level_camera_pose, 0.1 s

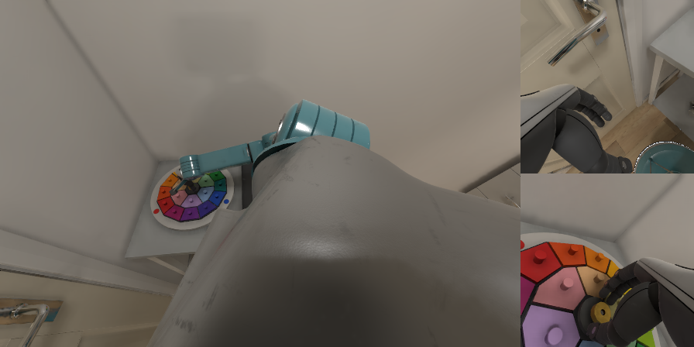R -299 610 417, -1 100 0, -70 0 72, 38, tips 14 20 124, 24 74 125, 6 74 126. L -297 500 -99, 44 88 18, 90 -44 -5, 60, tips 15 -9 124, 21 -84 125, 4 -84 125. Base. Head -73 52. Camera 672, 0 78 62, 100 0 0
R425653354499600500430500572038t500500500i500500500m500500500 L426625225544588518590456495060t500500500i500500500m500500500 B500500500 E500500

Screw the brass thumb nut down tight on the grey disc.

R427644354500600500434500575039t501499500
